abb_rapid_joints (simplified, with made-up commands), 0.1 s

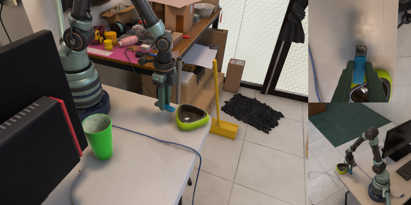R joints 29 15 135 30 26, 264 -145 57, 0 0 -100, 81 58 0, 21. Camera 54 -721 541, 23 76 -61, 95 -31 -4
MoveAbsJ [28.8,14.6,135.1,30.2,25.8], v10, fine, tool0;
g_MoveTo 21.1;

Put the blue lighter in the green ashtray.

MoveAbsJ [29.0,16.1,127.4,39.9,21.1], v400, fine, tool0;
g_MoveTo 16.3;
